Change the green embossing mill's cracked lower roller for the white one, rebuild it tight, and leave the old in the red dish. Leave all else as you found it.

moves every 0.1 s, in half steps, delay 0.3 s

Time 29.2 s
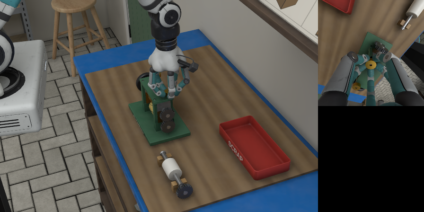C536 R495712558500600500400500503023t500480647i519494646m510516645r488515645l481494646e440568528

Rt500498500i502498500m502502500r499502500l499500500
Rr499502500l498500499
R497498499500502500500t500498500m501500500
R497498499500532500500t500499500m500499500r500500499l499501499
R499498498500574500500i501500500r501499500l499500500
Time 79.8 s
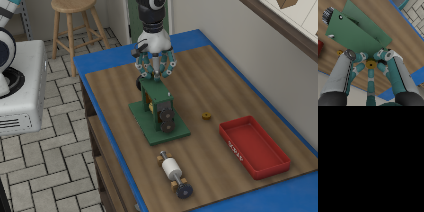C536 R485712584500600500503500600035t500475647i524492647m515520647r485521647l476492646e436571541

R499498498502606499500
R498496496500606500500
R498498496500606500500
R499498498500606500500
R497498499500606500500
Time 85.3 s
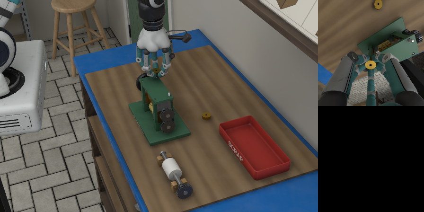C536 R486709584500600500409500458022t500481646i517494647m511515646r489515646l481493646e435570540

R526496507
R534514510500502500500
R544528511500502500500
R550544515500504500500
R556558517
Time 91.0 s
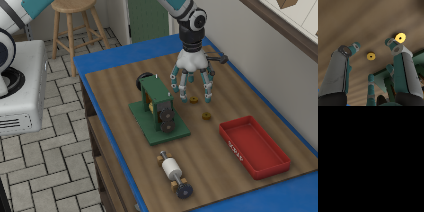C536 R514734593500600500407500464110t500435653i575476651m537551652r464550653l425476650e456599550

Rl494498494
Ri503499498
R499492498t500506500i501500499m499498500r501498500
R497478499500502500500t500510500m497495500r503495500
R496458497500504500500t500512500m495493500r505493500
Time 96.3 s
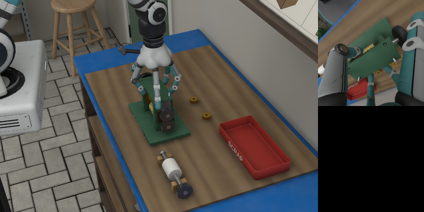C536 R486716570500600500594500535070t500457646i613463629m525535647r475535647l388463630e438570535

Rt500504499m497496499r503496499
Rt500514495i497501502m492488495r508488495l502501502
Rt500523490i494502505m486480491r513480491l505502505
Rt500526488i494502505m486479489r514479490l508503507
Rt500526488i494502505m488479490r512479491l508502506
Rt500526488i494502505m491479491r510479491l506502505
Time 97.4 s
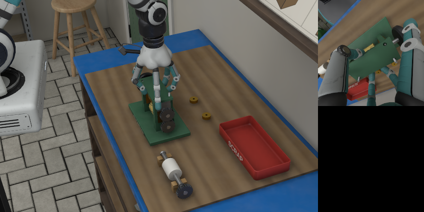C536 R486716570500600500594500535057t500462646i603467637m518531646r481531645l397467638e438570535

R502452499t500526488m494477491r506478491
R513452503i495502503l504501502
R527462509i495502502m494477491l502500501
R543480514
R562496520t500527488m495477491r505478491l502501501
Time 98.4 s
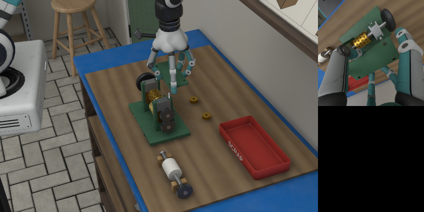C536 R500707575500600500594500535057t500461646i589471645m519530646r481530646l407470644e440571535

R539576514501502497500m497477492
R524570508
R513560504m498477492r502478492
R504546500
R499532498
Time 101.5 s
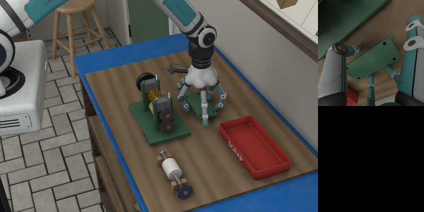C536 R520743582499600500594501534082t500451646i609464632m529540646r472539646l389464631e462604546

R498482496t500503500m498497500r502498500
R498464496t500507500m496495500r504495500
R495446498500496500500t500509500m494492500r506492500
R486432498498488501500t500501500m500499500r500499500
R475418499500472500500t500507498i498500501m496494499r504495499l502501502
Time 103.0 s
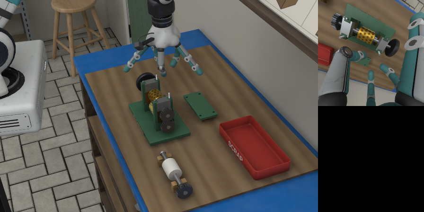C536 R490706582500600500507500600049t500468644i612463630m519526645r481527645l391464632e437571538

R479512497501478502500r499501501l499500499
R490508498500490500500
hold
hold
hold
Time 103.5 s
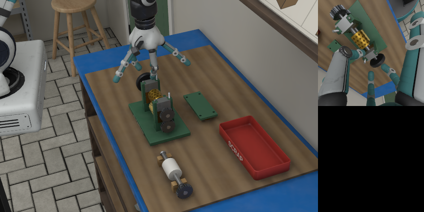C536 R480708583500600500466500594057t500464647i612464629m522529647r478530647l387463629e431567538

hold
R501506497t500504500m498497500r502497500
R500516496t500507500m496495500r504494500
R498520496t500505500m494492500
R499520498500502500500t500505500m497496500r503496500
R499520498t500505500m497496500r503496500
R499518498t500506498i500500501m497496498r503496498l501500501
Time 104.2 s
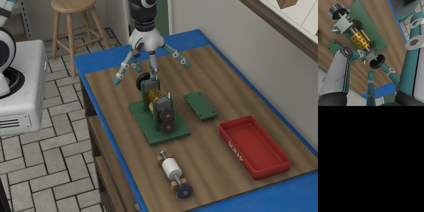C536 R480710582500600500465500594051t500467647i612464629m520527647r480527647l387463629e432568539

R499518498t500519490i497501503m489486492r511485492l504501504
R499514498t500501500i500499500m499499500r501499500l500499500
R499512498t500509496i497501502m495493496r505493496l502501502
R498510496t500490506i502500499m505506504r495506504l498500498
Rt500491504m505506503r496505503
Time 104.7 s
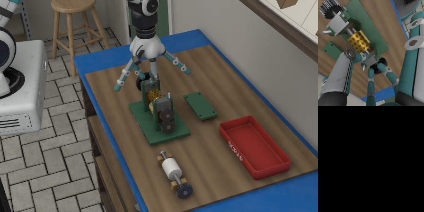C536 R480716582500600500466500594029t500479644i612464630m513518644r486519645l388464630e435571542

Rt500491504i502499498m506506504r495506504
Rt500497501m502502502r498502502
Rt500502500m499499500r501499500
Rt500506500m496495499r504495499
Rm496495499r504494499
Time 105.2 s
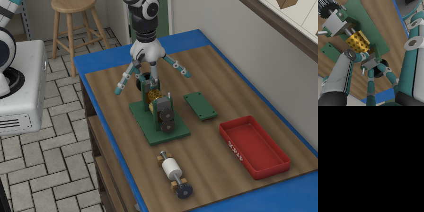C536 R480718582500600500466500594036t500474647i613464629m515521647r485521647l387464629e436572542

Rt500506500m497495500
Rt500506500m497496500r503496500
Rt500506500m500500499r500500499
Rt500517490i498501502m491487492r509487492l503501503
R497500499t500531475i496502504m483475480r517475480l506502505
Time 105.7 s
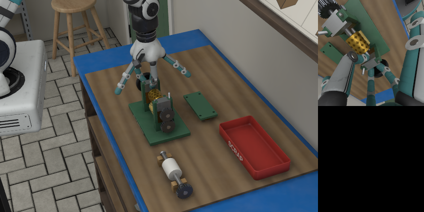C536 R480718582500600500466500594027t500480647i612463629m513518647r487517647l387464629e436572542

Rt500539461i494502505m478467469r523467468
Rt500539463i494502505m481469471r519468471l506502505
Ri494502505m483469473r516469473l506502505
Ri494502505m484469473r515468473l506502505
Ri494502504r514468473l506502504
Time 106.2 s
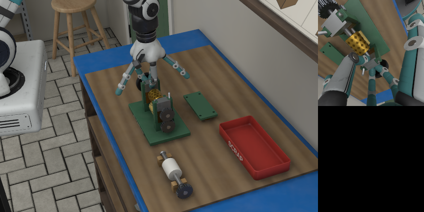C536 R480718582500600500466500594018t500483646i609465632m507515645r494515645l392465633e436572543

R499492498i494502504m485468473l507502504
R499482498i494502504l507502504
R499466498t500539464i493502504m486468473r513467473l507502504
R497452499i493502504l507502504
R497438499i494502503m486467473l506502503
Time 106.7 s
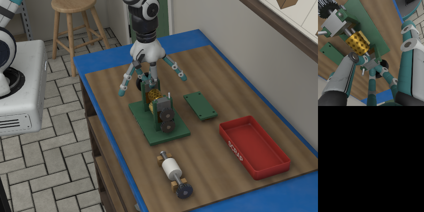C536 R480718582500600500466500594017t500483645i600468639m507515644r494515644l401468640e436572543

R499434498i495502502m487467474r512467474
R500440500
R504468504
R513480516
R524484530m488467474r510467474
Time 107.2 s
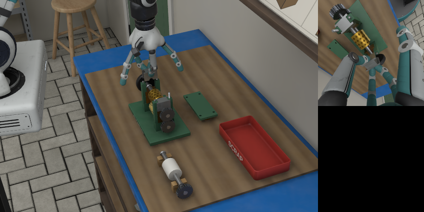C536 R480706583500600500466500594017t500483645i591470644m507515644r494515644l410471644e431566538

R536486545
R545496558m489467475r510466475
R553506570
R558518574
R558530574t500540463m490467475r508466475
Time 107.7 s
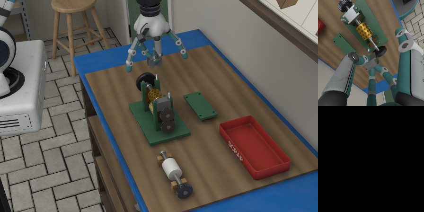C536 R486700589500600500466500594017t500483645i589471645m507515645r493515644l410471645e431567539

R555544569
R549554562m491467476r508466476
R541566551
R532574542
R522576529m492467476r507466476
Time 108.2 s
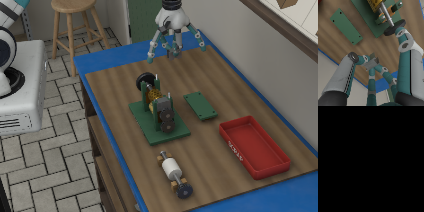C536 R501707609500600499466500594017t500483646i589471645m507514644r493514645l410471645e442584552

R514572520
R507562510m493467476r506466476
R504550503
R500536500t500541462m494467477r505466477
R499524498
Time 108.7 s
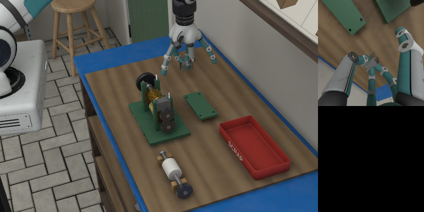C536 R510727620499600499466500594017t500482646i589471645m507514644r493514645l410471645e450606561

R497510499
Rm495467477r504466477
R498498496
R498498496
Rm496467478r503466478
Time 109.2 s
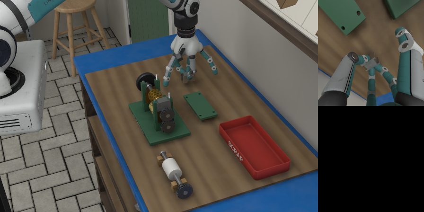C536 R510737621500600500466500594017t500482646i589471645m508514644r493514645l410471645e452613563

R497504499500498500500
R497512499t500541461r502466478
R497514499
R497510499499500498500t500534473m495474484r503473484
R497506499t500513493m498492496r502492496
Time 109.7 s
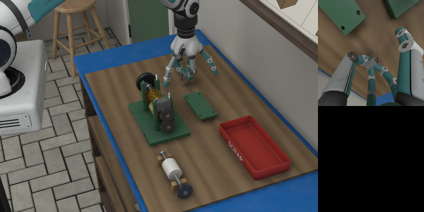C536 R510737621500600500465500594017t500482646i589471645m508514645r493514645l410471645e452613563

R497504499t500500501m501500500r500501500
Rt500499500m501500500
Rm501500500r499500500
Rt500500499m501500500r499500500
Rt500498499i502499499m502502500r497502500l499500499
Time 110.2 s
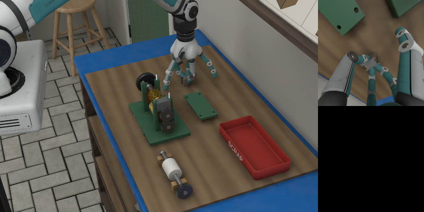C536 R510740621501600499465501594019t500480646i589471645m508515645r493515645l410471645e452616564

Rt500494499i509497496m506506500r493506500l491497495
Rt500491500i515495491m508508501r490508501l484495491
Rt500495500i513496492m506506501r493506501l486495491
Rt500498501i512496491l488496492
Ri509497493m501501501r499501501l491497493
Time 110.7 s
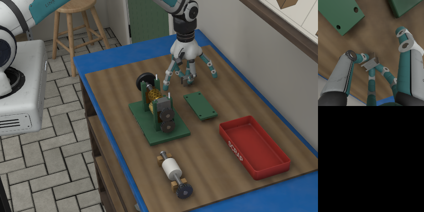C536 R510741621500600499465501594027t500477646i592470644m510517645r490517645l408470643e452616564

Ri507498495l493498494
Ri505498496
hold
Rl496499496
Ri502499498l496499496
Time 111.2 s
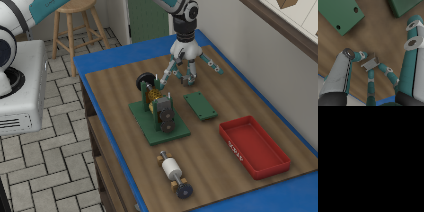C536 R510741621500600499465501594042t500471647i610464632m516523647r483523647l389464631e452616564

R499494498
R499482498l496498496
R498468496i501500499
R498450496
R496434493l499500499
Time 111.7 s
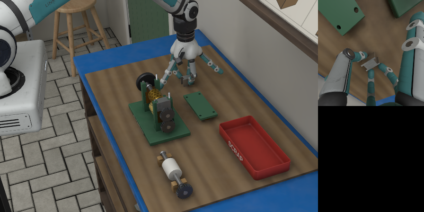C536 R510740621500600499465501594042t500471647i613463629m516523647r483523647l390465632e452616564

R494422483
R489420470
R486422454
R481428440l498499498
R476436427
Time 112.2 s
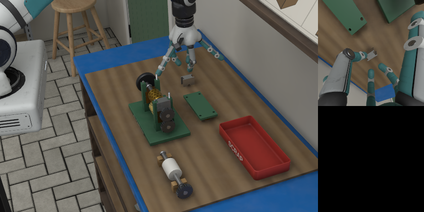C536 R509725619501600499465501594042t500471647i613463629m516523647r483523647l388464630e450605561

R473446415
R469456408l500500499
R469466404501500502500
R468476402
R468484402
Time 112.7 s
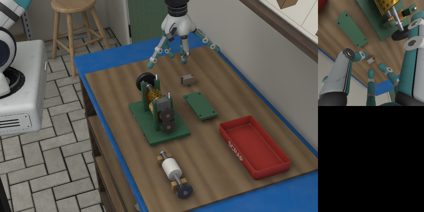C536 R503708600501600500465501594042t500471647i613463629m516523647r483523647l387463629e444583549

R467490404l500500501
R468496406
R472502413l500500501
R476508425
R479512441498502501500
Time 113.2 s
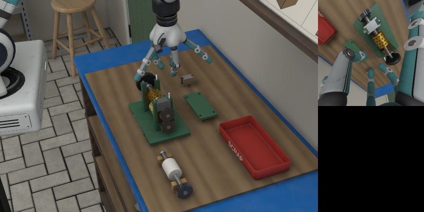C536 R495703574500600501465500594042t500471647i613463629m516523647r483523647l387463629e437569534

R484514454l499500499
R489514470
R493512481500500500500
R497506490l498499498
R498502496
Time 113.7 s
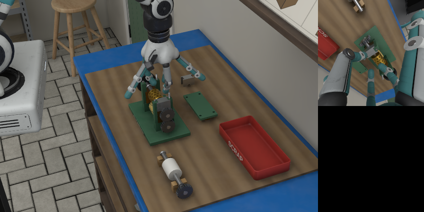C536 R490706558500600500466500594042t500471647i613463629m516523647r483523647l389464631e434564527

hold
hold
hold
R499512498t500502500m499498500r501498500
R499528498t500504499i499500501m498496499r502497499l501500500
R499536498t500516492i496501503m491488493r509488493l503501502
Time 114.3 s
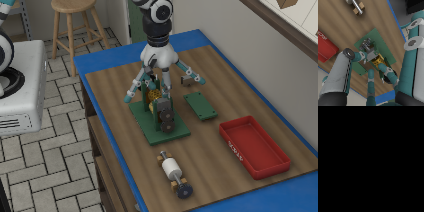C536 R489708557500600500466500594042t500471647i613463629m516523647r483523647l387463629e435564526

R499536498t500501500i499500500m499499500r501499500l500500499
R497530499t500509496i498501502m495493496r505493496l499500499
R497520499t500493504i503499498m504505503r497504503l495499496
R499508498l496499496
Rt500494503m504505503r496505503
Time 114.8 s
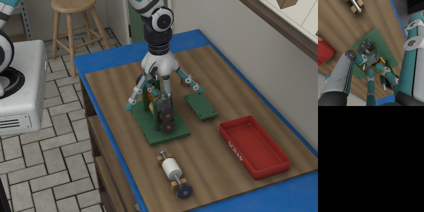C536 R490715557500600500466500594023t500481643i610464631m511516643r488516643l392465633e440568529

Rl496499496
Rt500501501m500500501r500500501l496499496
Rt500506500m497496500r503496500
hold
Rt500506500m497495500r503495500
